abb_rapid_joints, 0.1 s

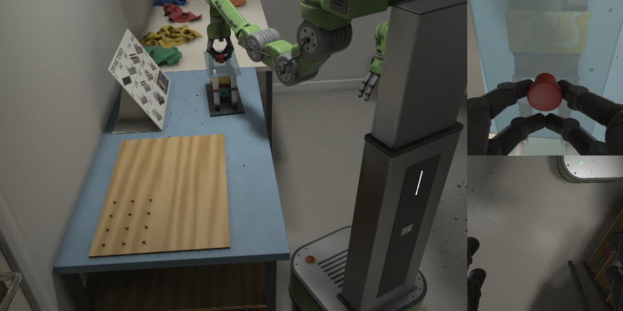R joints 24 -33 51 100 105 165 -9, 338 -311 22, 0 0 -100, 0 100 0, 126, tips 18 -74 147, 18 74 147, -18 74 147, -18 -74 147. L joints 5 39 45 32 131 140 11, 679 235 188, 13 -7 -99, 36 93 -2, 18, tips 19 17 146, 18 -17 147, -18 -6 142, -18 7 142. Torso joints 685. Base. Camera -830 936 887, 73 -35 -58, -47 -88 -5
T_ROB_R: MoveAbsJ [24.0,-33.4,51.4,100.2,105.3,164.5,-8.7], vmax, fine, tool0;
T_ROB_R: g_MoveTo 126.1;
T_ROB_R: Set_thumb [18.4,-73.8,146.7];
T_ROB_R: Set_index [18.4,73.6,146.7];
T_ROB_R: Set_middle [-18.4,73.6,146.7];
T_ROB_R: Set_ring [-18.4,-73.6,146.7];
T_ROB_L: MoveAbsJ [5.5,39.1,44.5,32.2,131.1,139.7,11.4], vmax, fine, tool0;
T_ROB_L: g_MoveTo 18.3;
T_ROB_L: Set_thumb [18.7,16.8,146.4];
T_ROB_L: Set_index [18.4,-17.5,146.7];
T_ROB_L: Set_middle [-18.4,-5.6,142.4];
T_ROB_L: Set_ring [-18.4,6.5,142.3];
Set_torso [684.9];
Set_base [0.0,0.0,0.0];

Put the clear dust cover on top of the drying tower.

T_ROB_L: MoveAbsJ [5.5,39.2,44.4,32.2,131.1,139.6,11.4], vmax, fine, tool0;
T_ROB_L: g_MoveTo 3.8;
T_ROB_L: Set_thumb [18.7,6.8,142.9];
T_ROB_L: Set_index [18.4,-2.3,140.9];
T_ROB_L: Set_middle [-18.4,-1.0,140.6];
T_ROB_L: Set_ring [-18.4,2.2,140.5];
Set_base [-0.1,-0.1,0.0];
